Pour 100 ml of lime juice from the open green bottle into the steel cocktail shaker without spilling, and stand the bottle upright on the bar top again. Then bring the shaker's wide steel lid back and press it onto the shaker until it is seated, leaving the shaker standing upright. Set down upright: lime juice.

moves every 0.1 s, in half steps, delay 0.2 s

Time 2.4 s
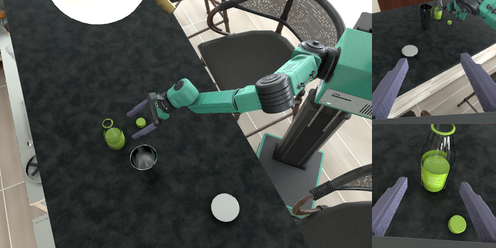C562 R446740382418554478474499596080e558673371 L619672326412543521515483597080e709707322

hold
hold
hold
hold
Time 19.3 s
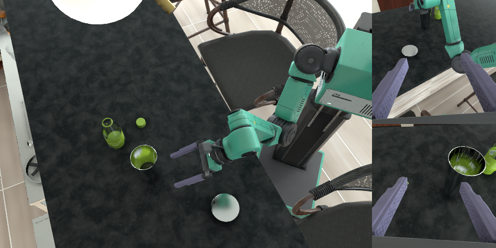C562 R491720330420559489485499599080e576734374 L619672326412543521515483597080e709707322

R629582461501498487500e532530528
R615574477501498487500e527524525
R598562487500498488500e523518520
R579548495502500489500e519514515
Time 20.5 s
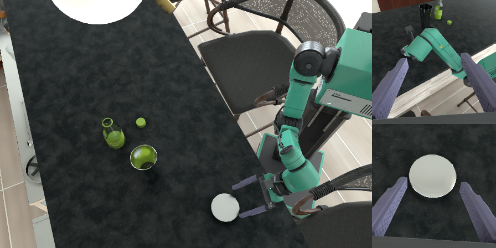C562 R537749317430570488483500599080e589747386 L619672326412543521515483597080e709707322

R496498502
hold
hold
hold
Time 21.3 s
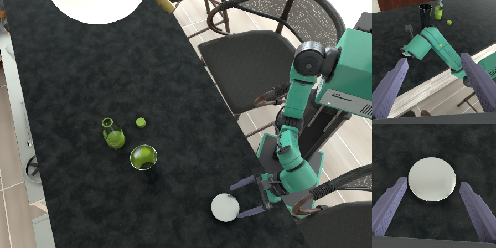C562 R534749316430571488483500599069e590747385 L620672326412543521515483597080e709707322

R405512484
R409516486
R440530493498500499500
R473542498
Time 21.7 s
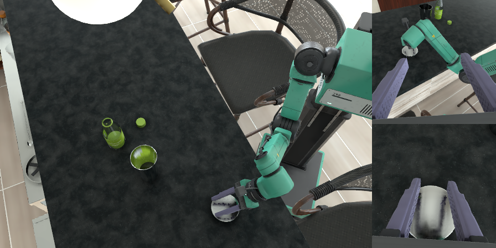C562 R516752313430571489483499599040e585743381 L619672326412543521515483597080e709707322

R501540503
R516528505e504512514
R525514505
R531504506
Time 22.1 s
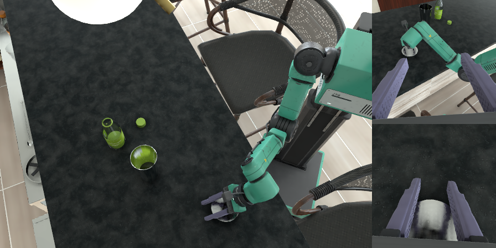C562 R512760312431571488483500599040e583743382 L619672326412543521515483597080e709707322

R545500510
R559500513
R572500516
R576500516
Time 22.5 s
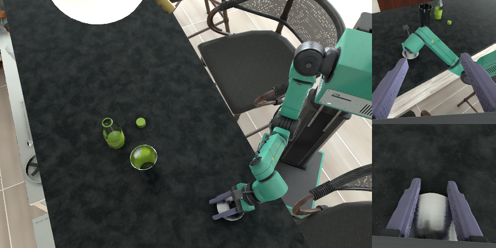C562 R519761313431571488483500599040e586746384 L619672326412543521515483597080e709707322

R579502516e531512518
R577500515
R574500515e523508516
R574502515e516508516
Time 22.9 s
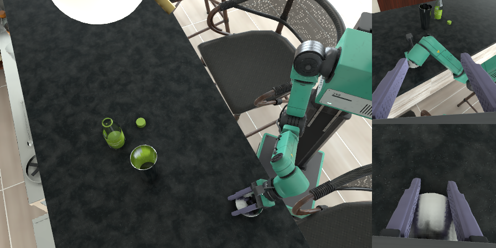C562 R536761316430571488483501599040e594749389 L620672326412543521515483597080e709707322

R569502512e506506513
R560500512e507504508
R543500509e504502505
R528498507e499500502
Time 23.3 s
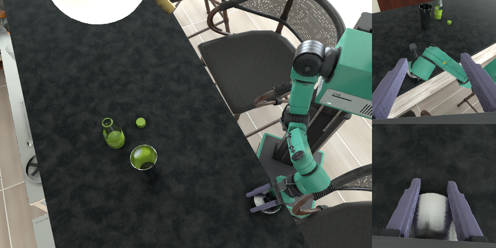C562 R551761319430571488483501599040e598751393 L620672326412543521515483597080e709707322

R513486505e494496494
R501468503502498501506
R501452505506494506500
R507448511512490511500e503496488
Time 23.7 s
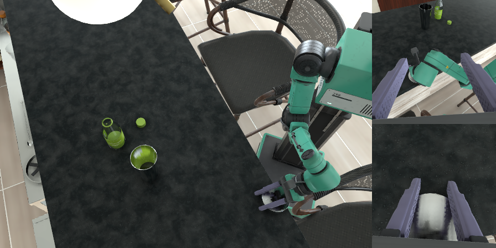C562 R556759320430571488483500599040e598751393 L620672326412543521515483597080e709707322

R514464515515486518500e508502502
R519484518519482523500e510508519
R521494519520480525500e510510527
R524498518521480524500e517510531
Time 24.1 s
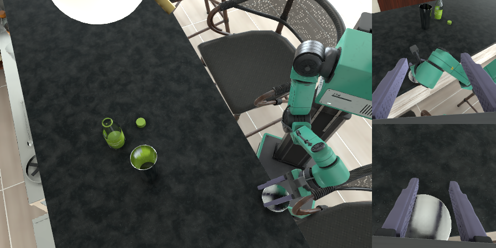C562 R559751322425565488475489596046e598751392 L620672326412543521515483597080e709707322

R524498518521480524500e520510533
R524498518521480524500e521508535
R524498518521480524500e518508536
R524498518520480525500e517506538
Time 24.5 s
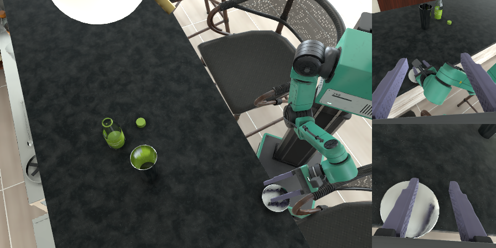C562 R564750325416552484464469588046e602753399 L620672326412543521515483597080e709707322

R523498516520480525500e515506539
R523498516521480524500e516502540
R525498517521480524500e506502538
R525498517520480525500
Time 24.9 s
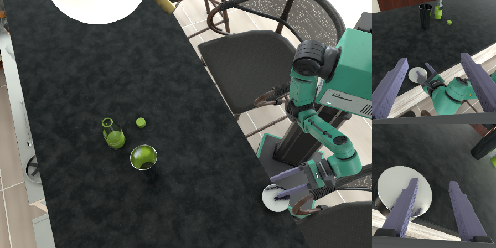C562 R569750328411539478459448575046e605755408 L620672326412543521515483597080e709707322

R525498517520482525500
R525498517521482524500
R525498517521480524500
R523500516521480524500
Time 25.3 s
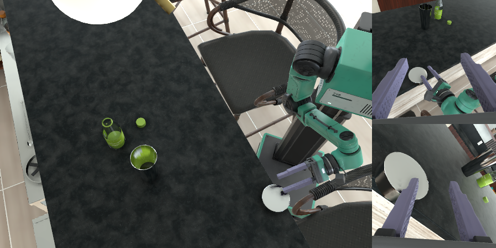C562 R575750331408526470461430560046e604755416 L620672326412543521515483597080e709707322

R522502513521480524500
R520506509521480524500
R515510506521480524500
R510514506521480524500
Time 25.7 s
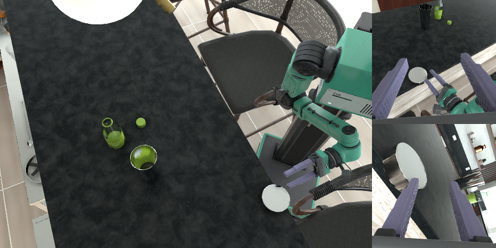C562 R580750334410516459466415541046e600755423 L620672326412543521515483597080e709707322

R506518501521480524500
R503522499521480524500
R500526496519480523500
R499530495519480523500e460494509
